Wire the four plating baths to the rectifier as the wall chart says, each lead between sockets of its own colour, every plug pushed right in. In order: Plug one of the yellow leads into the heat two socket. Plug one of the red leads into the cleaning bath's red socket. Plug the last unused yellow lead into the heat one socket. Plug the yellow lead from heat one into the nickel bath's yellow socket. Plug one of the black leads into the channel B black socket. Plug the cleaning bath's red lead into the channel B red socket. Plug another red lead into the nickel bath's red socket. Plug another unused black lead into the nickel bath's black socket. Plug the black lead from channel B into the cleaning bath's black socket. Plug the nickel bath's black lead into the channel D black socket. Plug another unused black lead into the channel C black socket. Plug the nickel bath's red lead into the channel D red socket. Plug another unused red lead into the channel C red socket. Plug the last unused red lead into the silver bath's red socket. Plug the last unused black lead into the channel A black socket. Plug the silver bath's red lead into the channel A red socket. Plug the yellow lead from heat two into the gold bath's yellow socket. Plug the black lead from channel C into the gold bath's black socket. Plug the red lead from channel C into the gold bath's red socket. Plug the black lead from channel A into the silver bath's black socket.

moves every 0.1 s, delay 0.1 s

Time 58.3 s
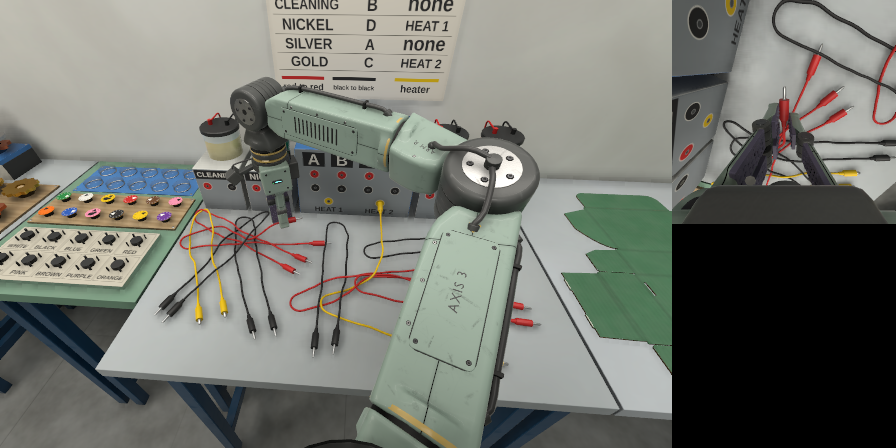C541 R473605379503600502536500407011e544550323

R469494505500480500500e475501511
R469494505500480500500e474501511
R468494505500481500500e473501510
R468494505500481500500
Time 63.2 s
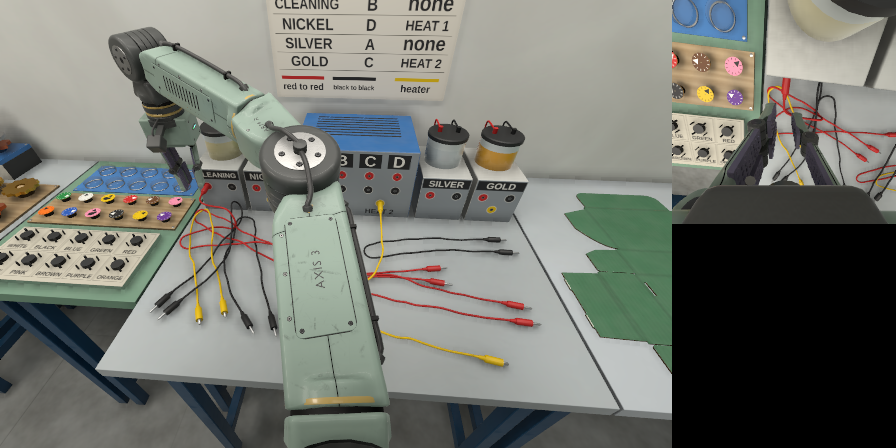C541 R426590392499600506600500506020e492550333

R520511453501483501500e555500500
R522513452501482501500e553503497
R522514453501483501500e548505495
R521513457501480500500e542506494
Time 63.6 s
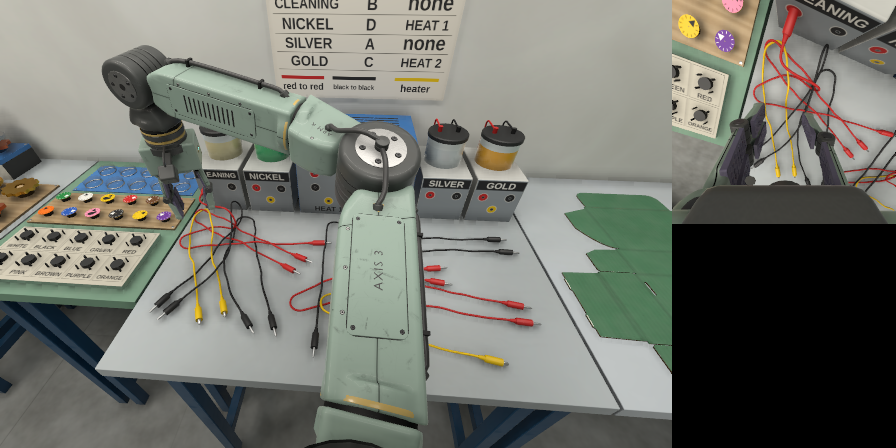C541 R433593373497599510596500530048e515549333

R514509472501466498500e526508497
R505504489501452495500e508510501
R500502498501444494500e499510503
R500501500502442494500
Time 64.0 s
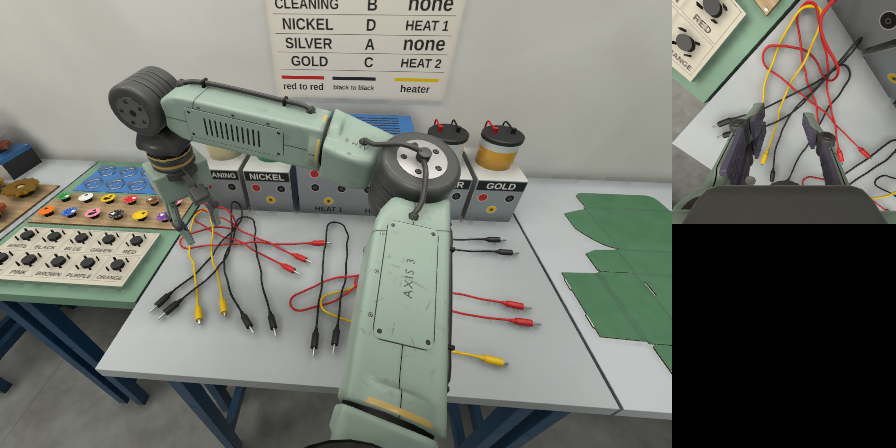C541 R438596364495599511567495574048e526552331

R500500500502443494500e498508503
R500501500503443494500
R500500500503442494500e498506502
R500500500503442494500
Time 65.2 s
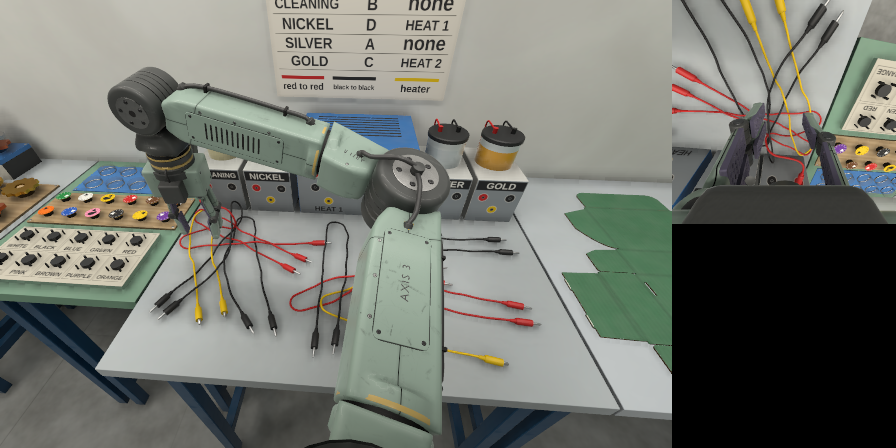C541 R438597363496599510401498486048e525558333

R511507477492489497500e509497497
R512508476491492496500e507491496
R512512474488491495500e504497498
R511516475487491494500e500500500
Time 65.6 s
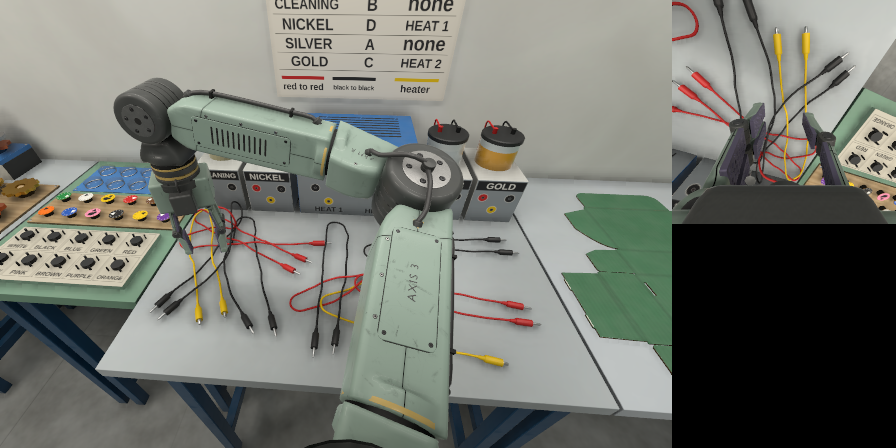C541 R443600354500600498405500469048e528556332

R509517480490494495500e501498499
R505511488496498498500e504493497
R502506495
hold
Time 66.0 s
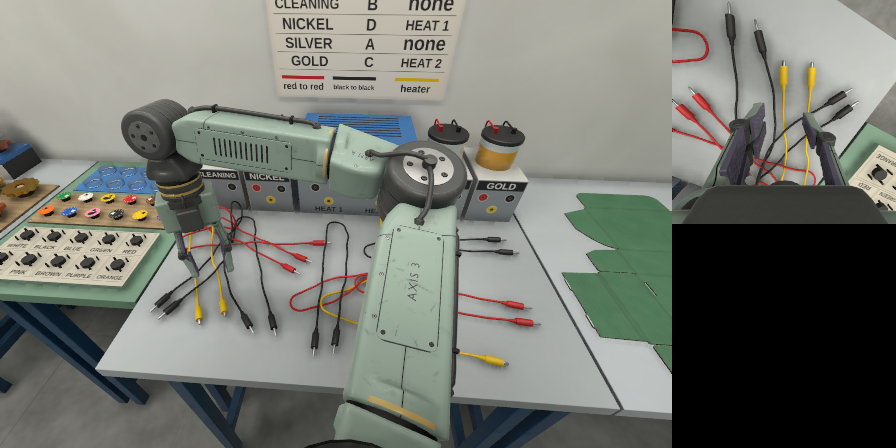C541 R446605347505599487407500462048e529554331

R500501500
hold
hold
hold
R503506494500500500470
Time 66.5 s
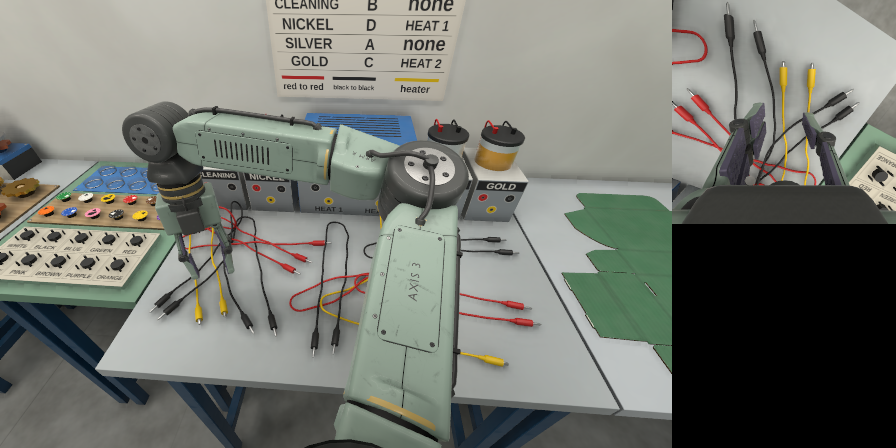C541 R446606347505599487407500462048e529554331

R506512487
R508516485
R507517485e510506498
R506518487e509505498
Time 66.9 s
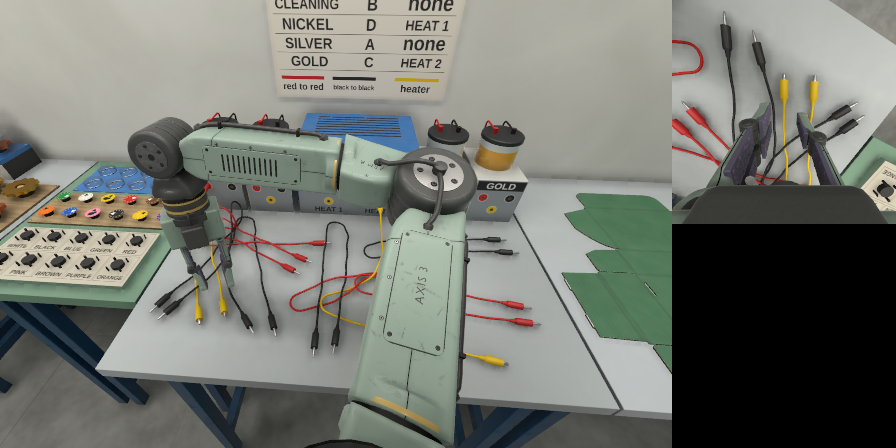C541 R448611342505599488407500462029e532556331

R506518489e507507499
R504514493e504507500
R502509496e503505500
R501504498e500501500
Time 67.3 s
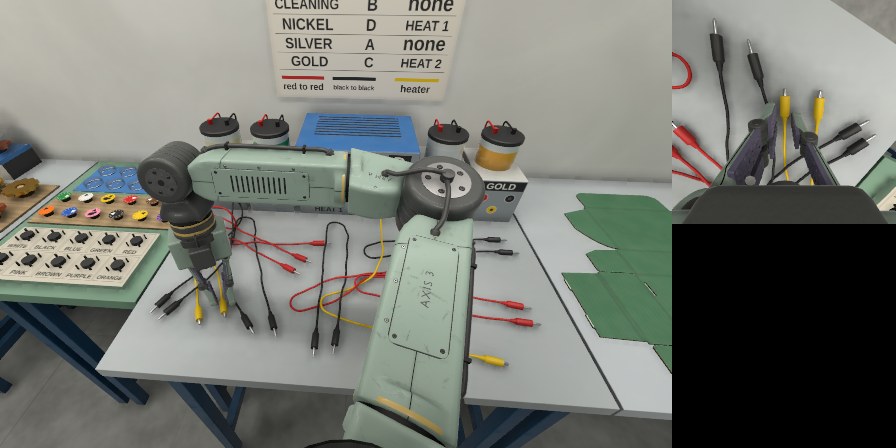C541 R450617338505599488407500462018e535559330

R501504498
hold
hold
hold
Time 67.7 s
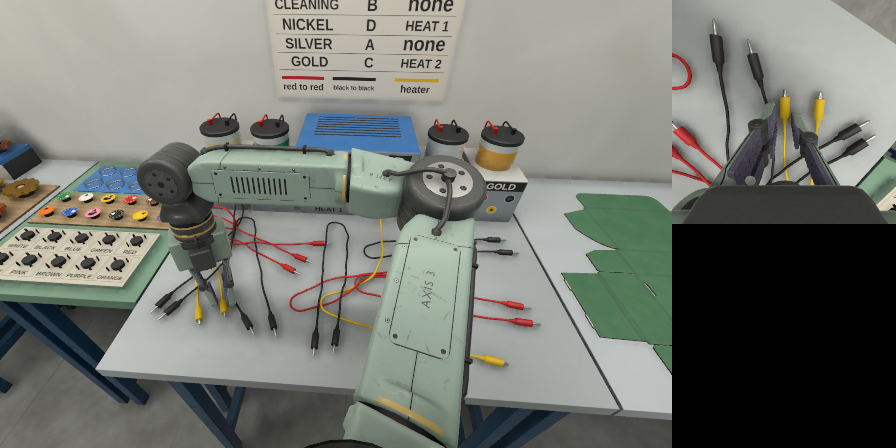C541 R450617338505599489407501462018e536559330

R500504499498501500482
hold
hold
hold
hold
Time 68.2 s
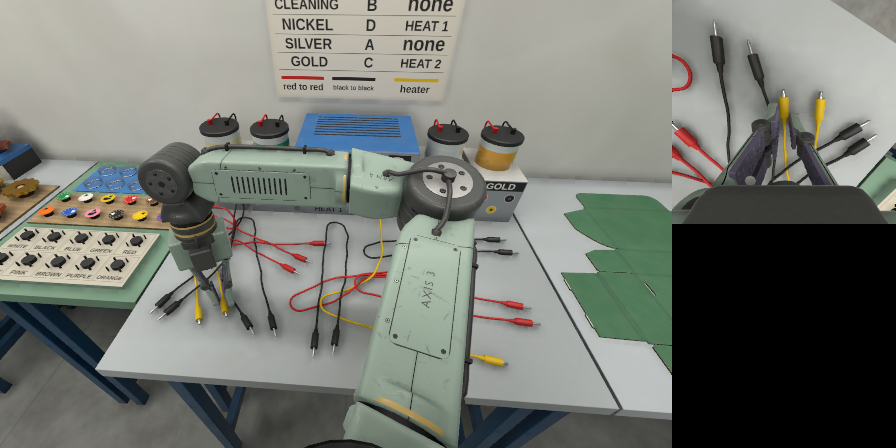C541 R450617338505599488407500463011e536559330

hold
hold
hold
R500501500501500501510
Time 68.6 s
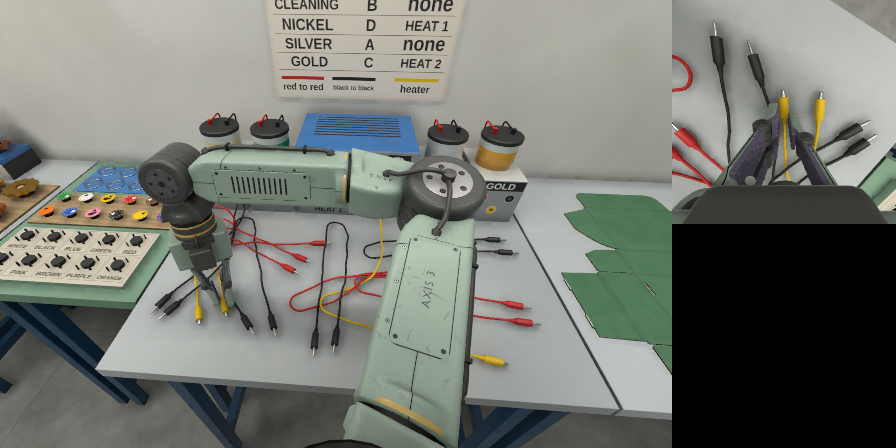C541 R450617338505599488407501463010e536559330

R499499500504499502506
R496499499503492502500
R492499497501486501500
R493499498500489500500
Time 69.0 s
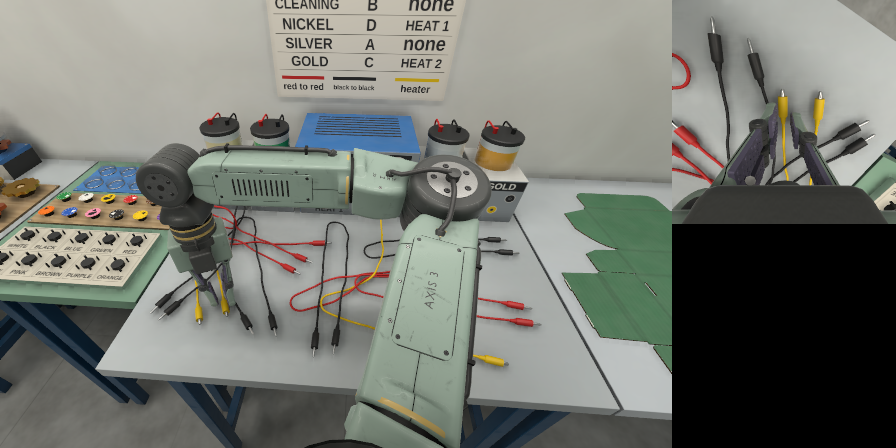C541 R449616338504600492408500460016e536558330

R496500499
R500503500497499499500
R500505500495500498500
R500504500496500498500e494501502
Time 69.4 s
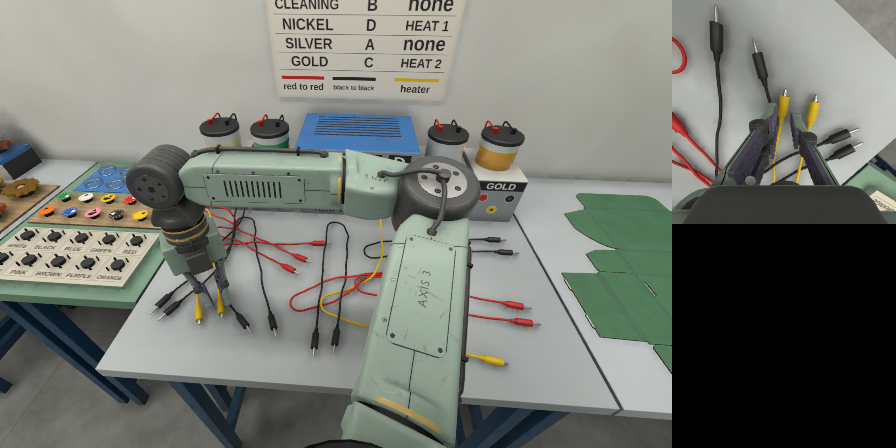C541 R448617337505599491413500451016e534560331

Re498498500
hold
hold
hold
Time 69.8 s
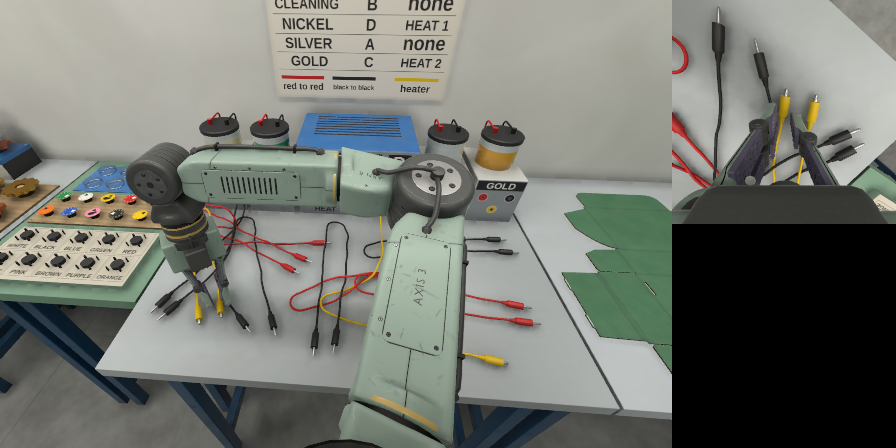C541 R448616337507599489413500451016e533559331

R504503500499508500528
R507503501499515500500
R510503503499513500500
R510503503
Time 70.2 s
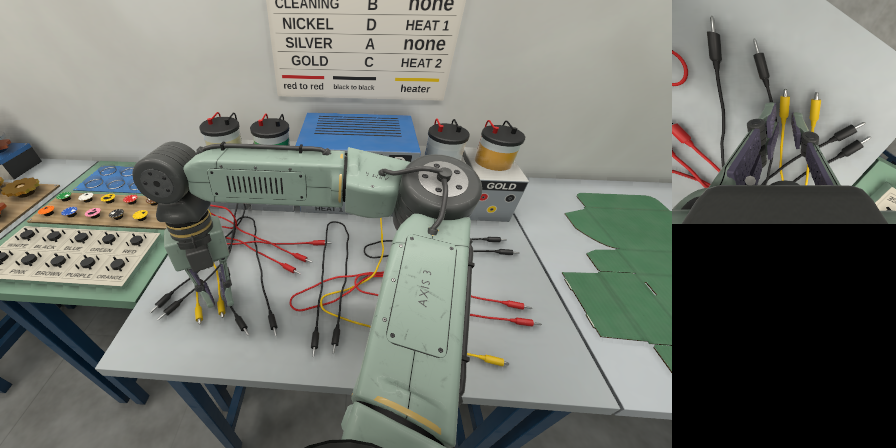C541 R449616338505599488408500462023e535559331

R507502503
R503501501
R501494500
R501487500500500499473e498491499
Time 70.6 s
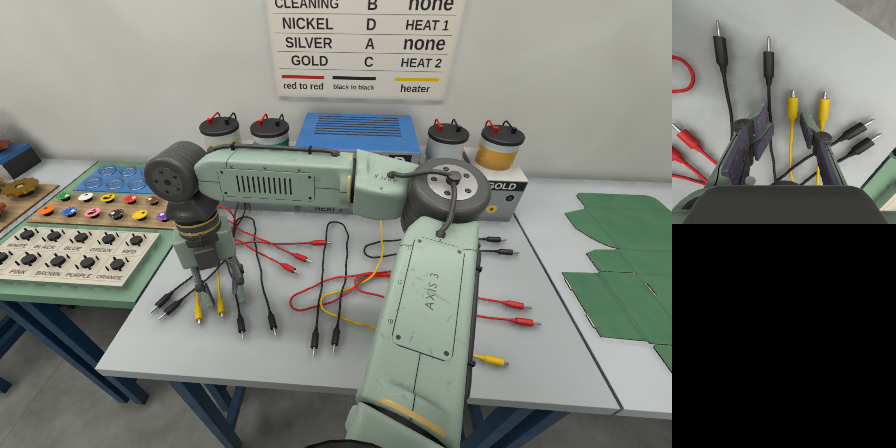C541 R451617338505599487407500464042e537559330

R499488500e498491499
R497494499500500500500e497495500
R494501498e495500502
R492503497e493501503
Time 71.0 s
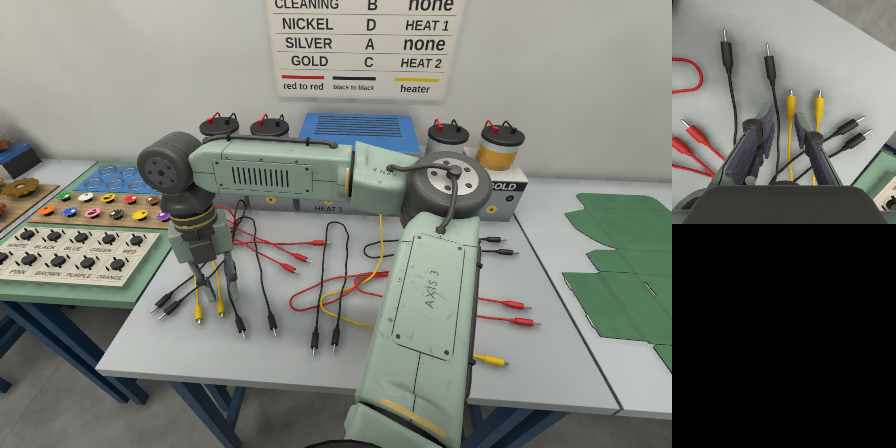C541 R451613338505599487407500464023e536557329

R494505497e493503503
R498507499e498503501
R500509500e499504501
R500509500e500504501
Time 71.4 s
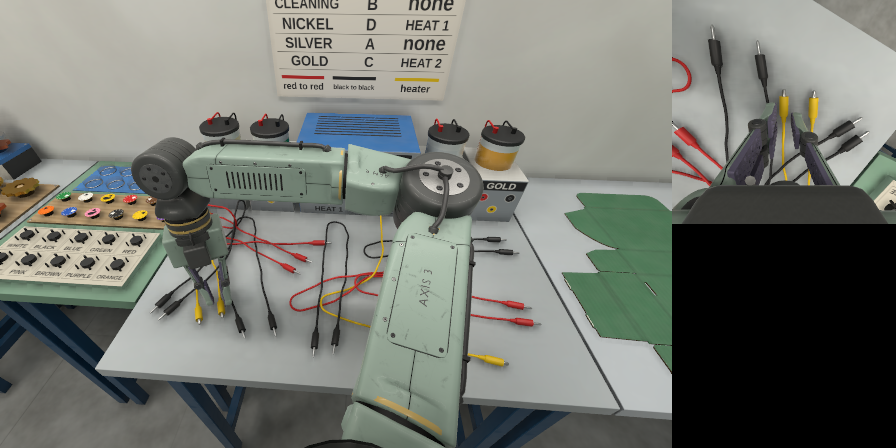C541 R449615337505599487407500464018e534558330

R500506499e499503501
Re500501500
hold
hold
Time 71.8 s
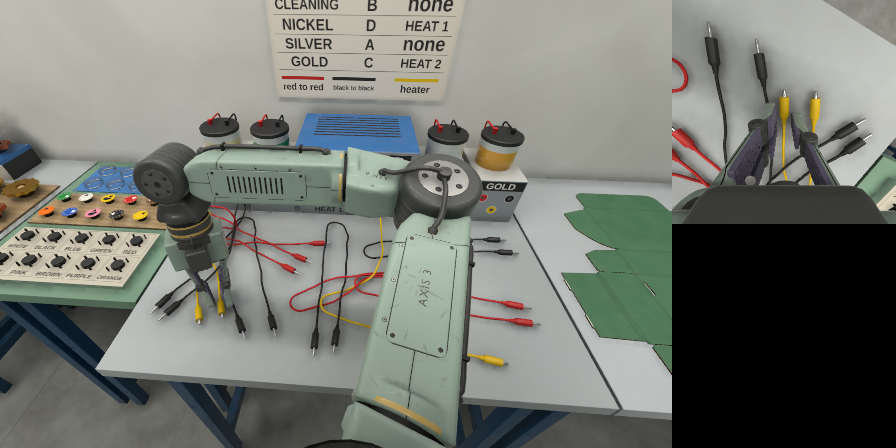C541 R449617337505599488407501464018e534558331

R500501499506500503500
R500498498512500506497
R500498498510500505500
hold
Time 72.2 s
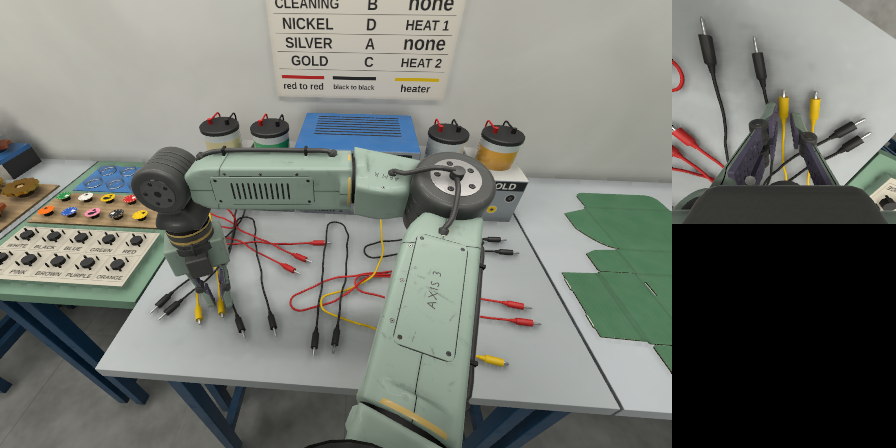C541 R449616337501600498407500464015e537557329

R495500498
R492500497
R493500497
hold
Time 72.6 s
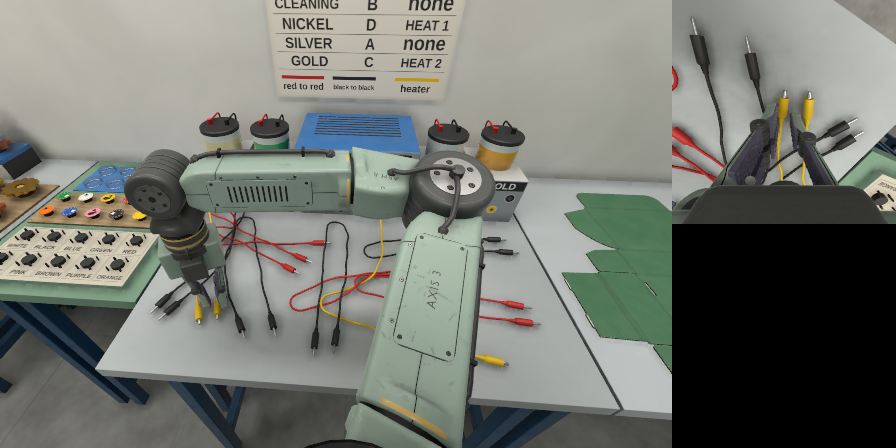C541 R447616336500600500407500464015e537557329

hold
hold
R500502500497502499500
R500503501493505497500
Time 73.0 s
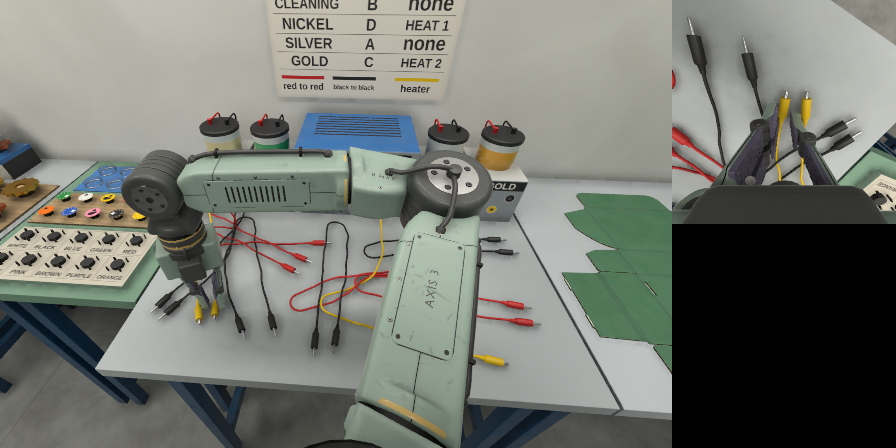C541 R446616336500600499407500464015e536557329

R500504502491506497500e491504504
R500504502491506497500e493502503
Re495501502
R500501500498501499500
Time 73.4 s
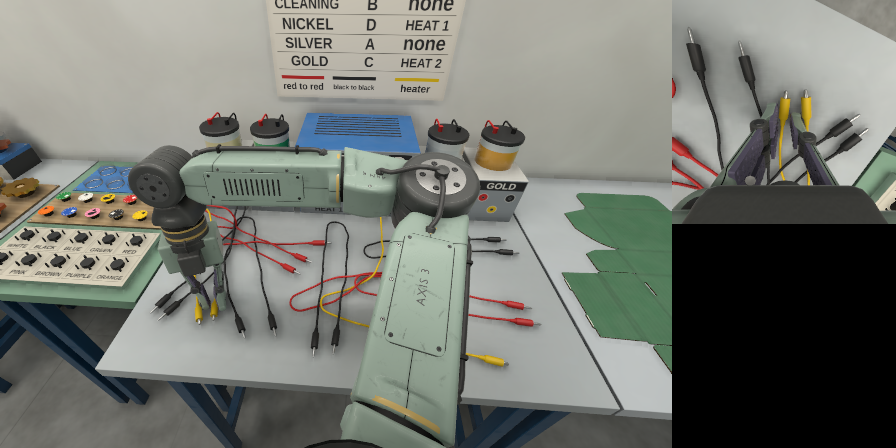C541 R446617336504599487404500472015e534558331

R500501500
R500501500500500500485
hold
hold
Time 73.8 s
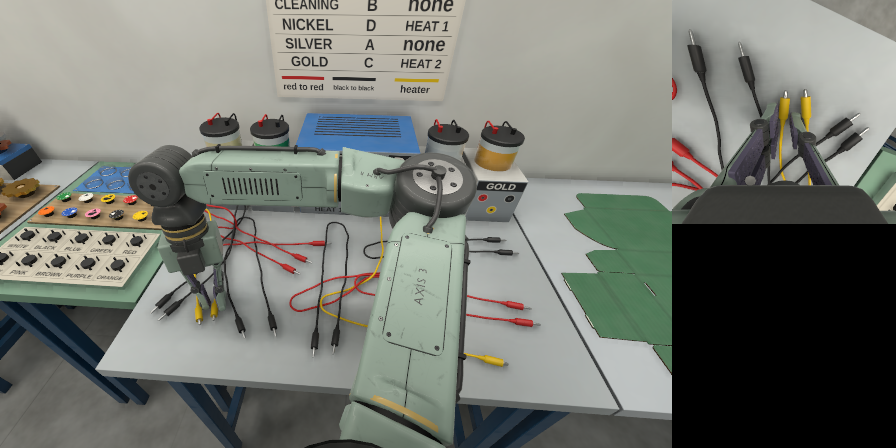C541 R446617337504599487404500472013e533558331

hold
hold
hold
hold
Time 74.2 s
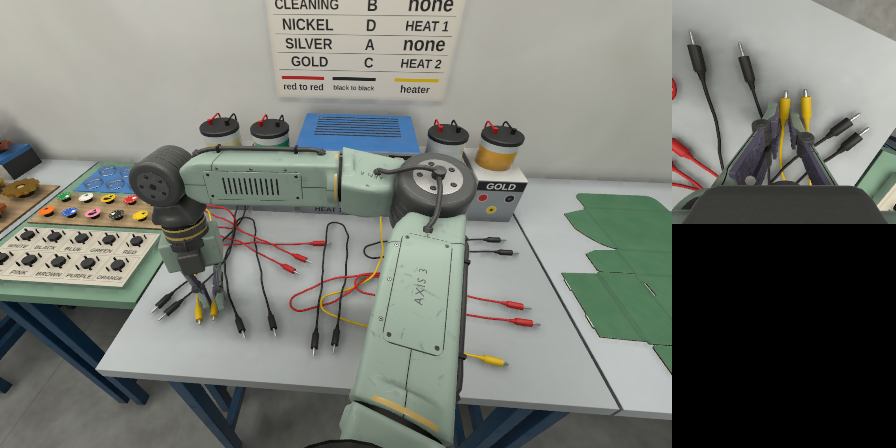C541 R446617337504599487404500472011e533558331

hold
R499487504
R501474509500501500500
R512470518499508500500e508485493
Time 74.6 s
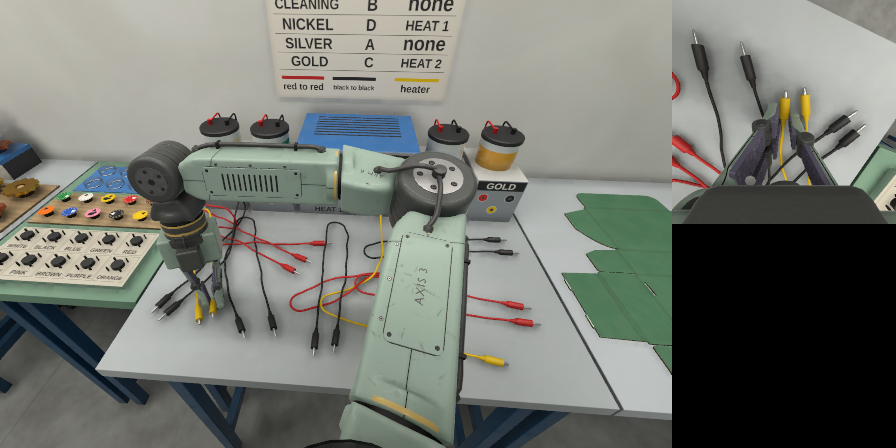C541 R446614337504599487404500472011e533558331

R525476527499516500500
R536486533499520500500
R541493534499520500500
R544497535499520499500e529498485
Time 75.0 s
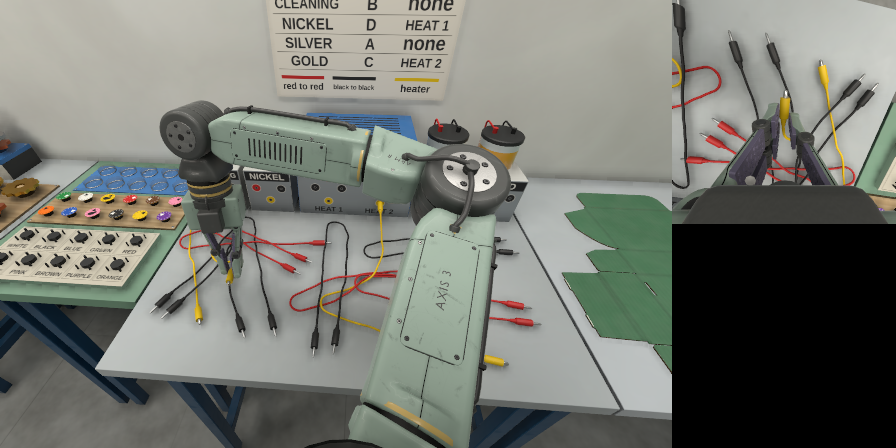C541 R457605348501599485400500494011e539553327

R540498532499522499500
R526499521500535496500
R511500508499549492500e504484492
R501500500499555490500e497476493
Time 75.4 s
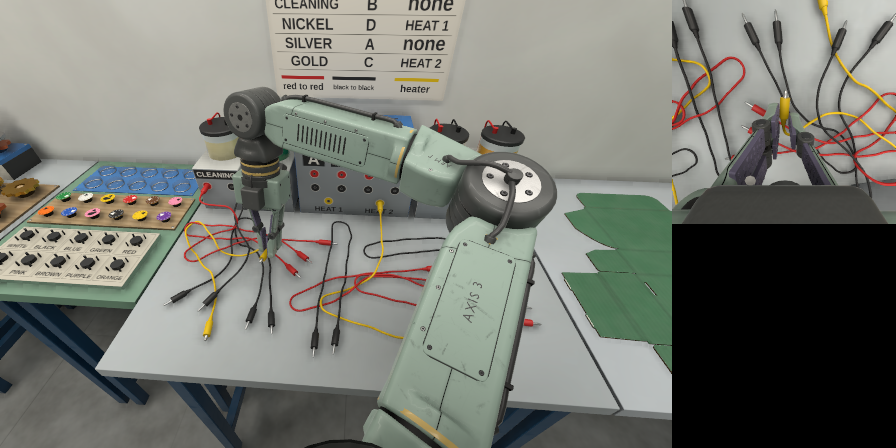C541 R471605359497599484407503536011e549553322

R499499500499557490500e498485496
R500500500499557491500
R500500500499558491500e501499499
R500500500499557491500e501500499
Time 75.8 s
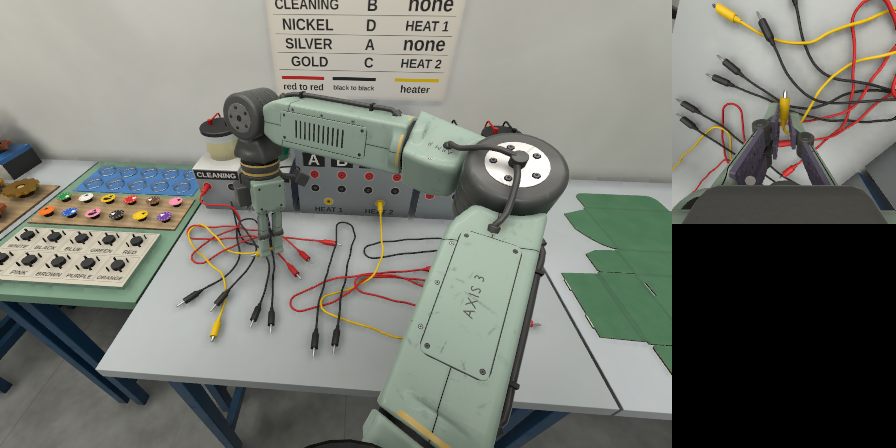C541 R471605359497599484462514592011e548547320

R500500500498558491500e501505501
R500500500498558490500
R500500500498558490500e499501501
R500499500499557490500
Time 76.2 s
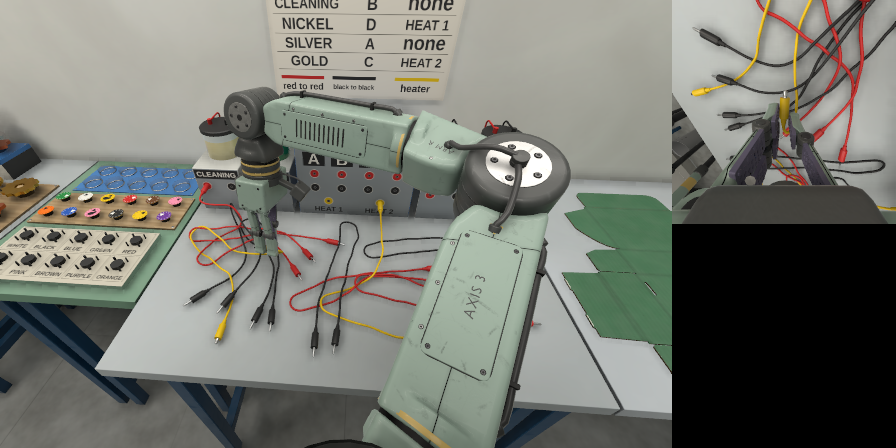C541 R471605359498599484543516589011e548546320

R501500501499555492500e503504500
R509500507502540495500
R517500513504522499500
R521498517505512500500
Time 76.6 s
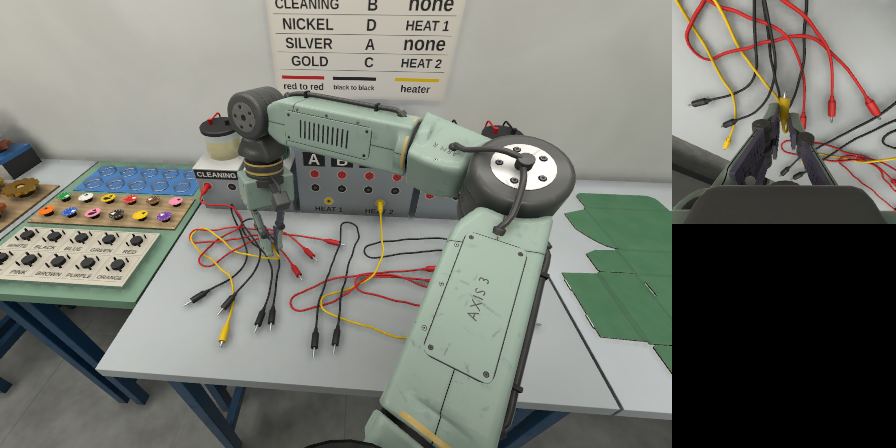C541 R473605361497599487589509544011e550547319

R522498518506511501500
R522499518506511500500
R522499518506510500500
R522499518506510500500e512506493
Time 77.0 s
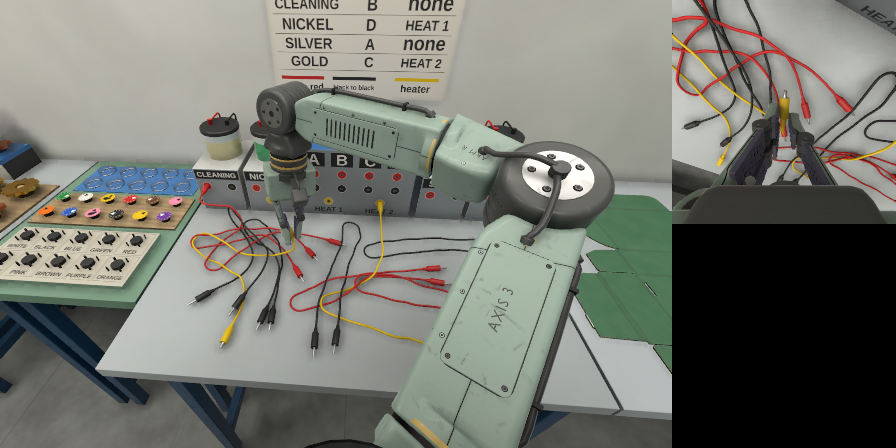C541 R482604368494600495595507530011e556546315

R522498518506510500500e513511494
R522499518506510499500e511510495
R521499518506510499500e509504494
R521499519506510499500e507498493
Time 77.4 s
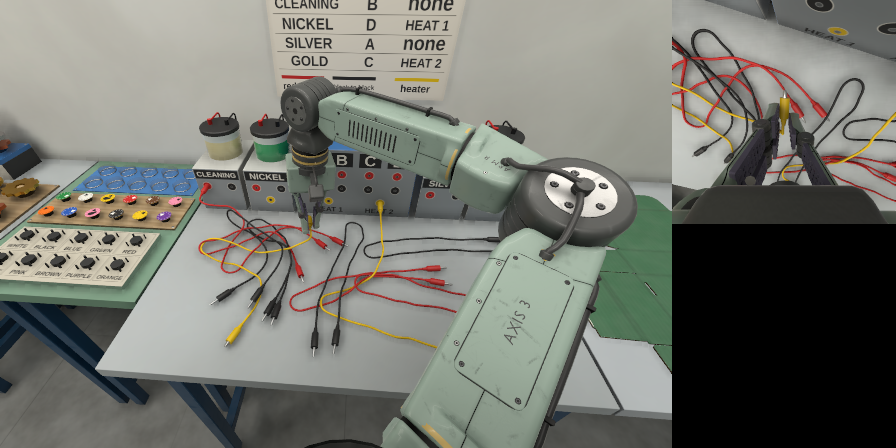C541 R491604375495600504599504517011e560550312

R520500520507510498500
R515505524509511498500
R507511526509511497500
R502513521507507498500
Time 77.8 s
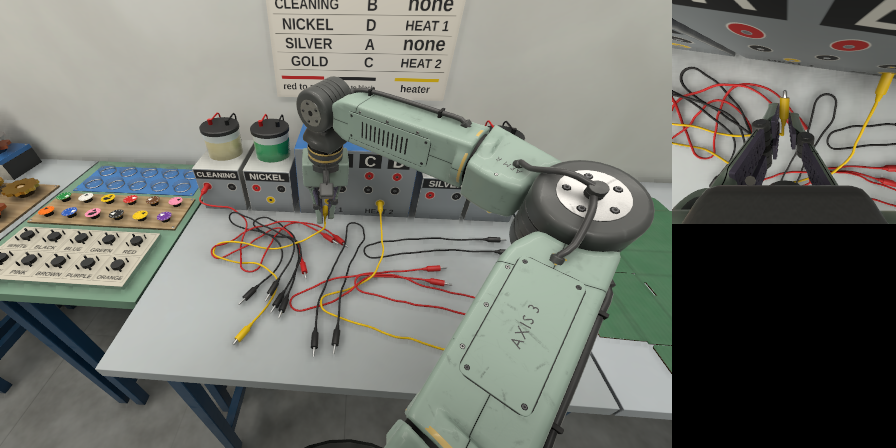C541 R498605384498599515600501502011e562549310

R500510512
R501506505
R500502502
R500501501
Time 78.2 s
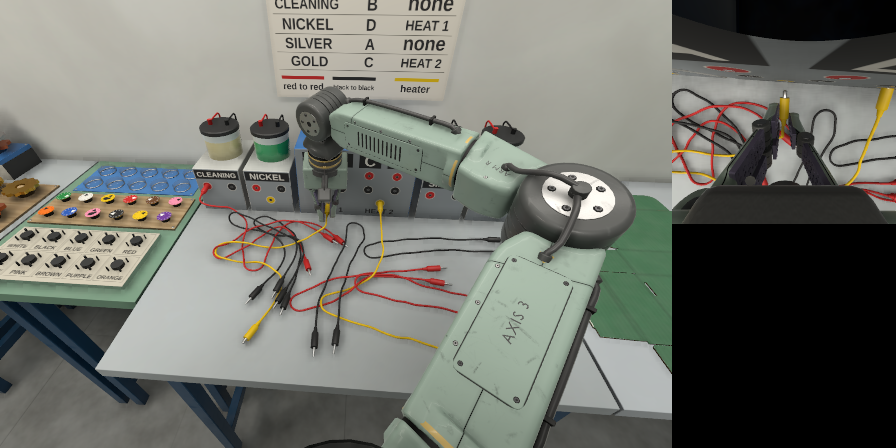C541 R499609389500598519600500498011e561551312

hold
hold
hold
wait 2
R499500503499502500500
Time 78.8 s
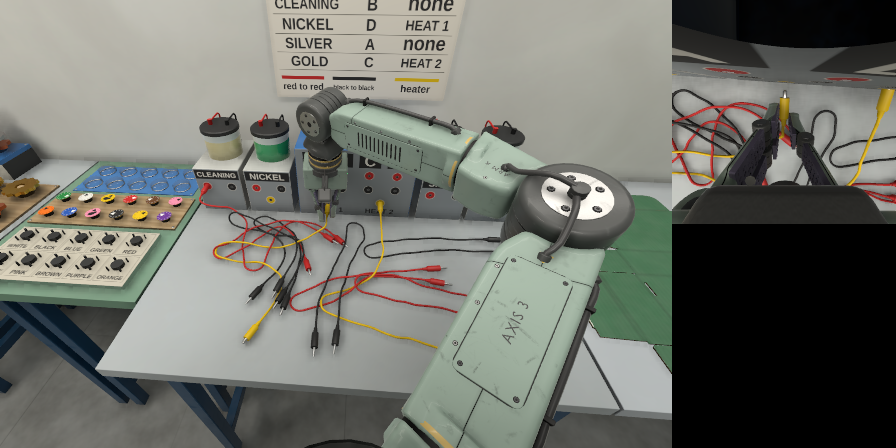C541 R499609389500598519600500498011e561551312

R499500507499503500500
R500501510
R501501510
R501500508e495498503
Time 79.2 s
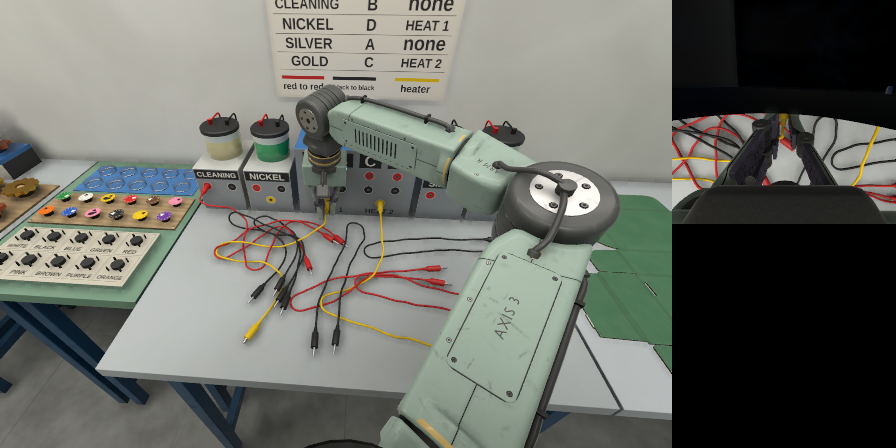C541 R499609392501598518600500495011e559552314

R501500508
R501500509
R501500510
hold
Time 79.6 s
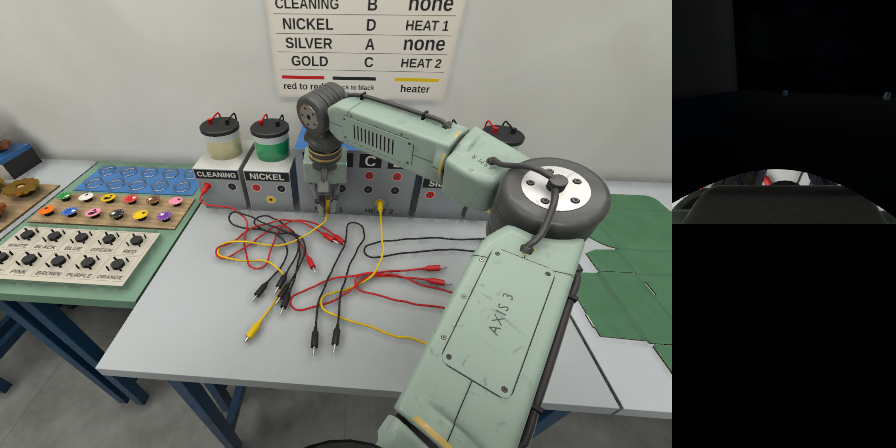C541 R499608394501599517600500495011e558551315

hold
R500501503
R500501500
hold
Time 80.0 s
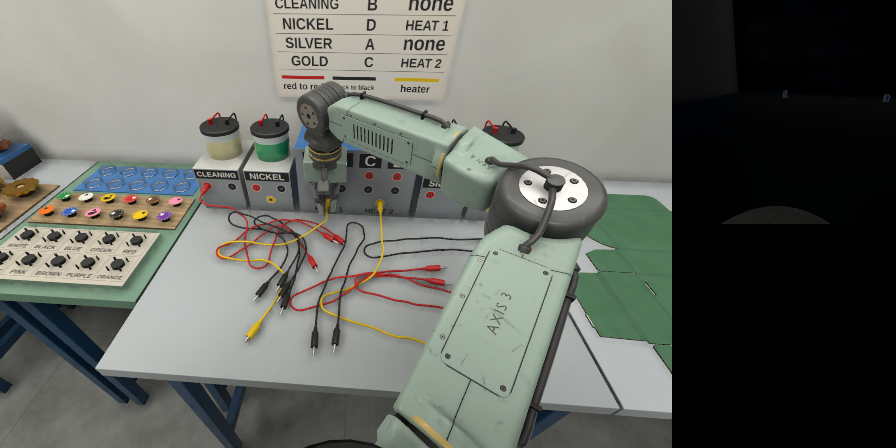C541 R499609394501598517600500495011e557551315

hold
hold
R500500500500500500510
R500500500500500500508
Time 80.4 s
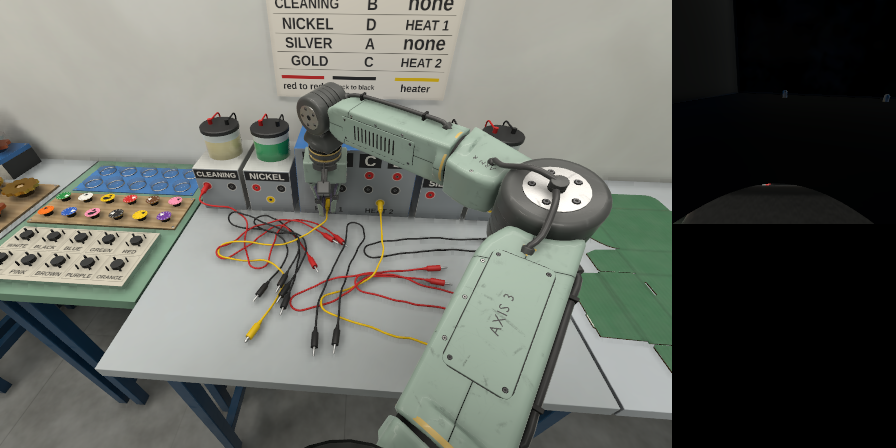C541 R499609394501598518600500495011e558551315

hold
R500500500
hold
hold
R500488500
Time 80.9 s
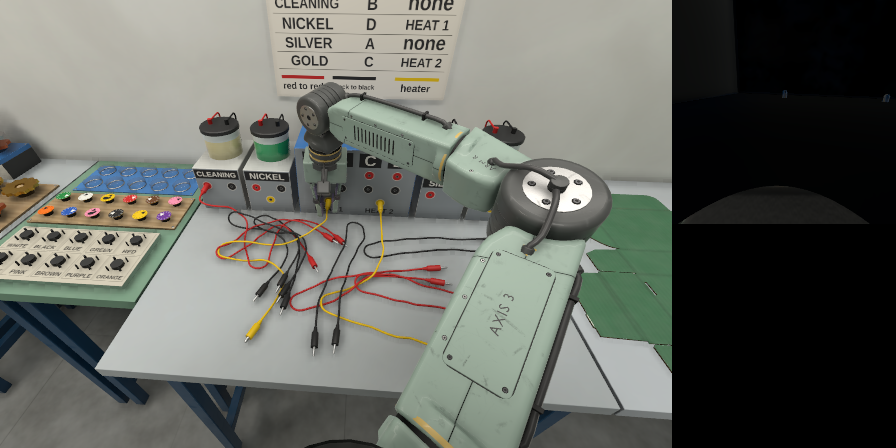C541 R499609394501598518600500495019e558551315

R500475499500501500500
R500470494498507500500
R499473489495513500529
R496482482494517501500
